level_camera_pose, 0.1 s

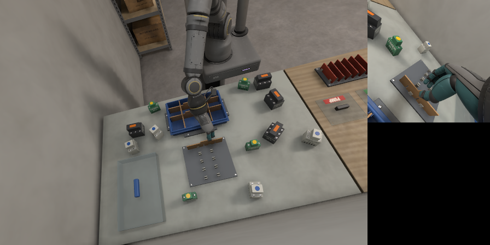R -10 668 298, 0 100 0, 29 0 -96, 17, tips 12 25 105, 18 54 105, 4 55 106. Base. Camera 773, -15 87 46, 99 17 0
R498667325500600500529500404017t500500500i500500500m500500500 B500500500

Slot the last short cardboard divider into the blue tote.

R498672322500600500518500402017
